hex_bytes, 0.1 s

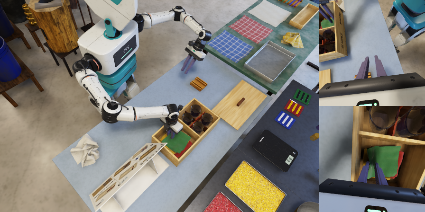R 109 1162 540, 4 100 -5, 70 -6 -71, 22. L 207 1051 963, -38 87 -32, -65 0 76, 22. Base. Camera 1211, 3 84 54, 100 -4 0

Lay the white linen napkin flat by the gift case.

7F97E87CB8018037E5D4F800800800800800800D3F800800800
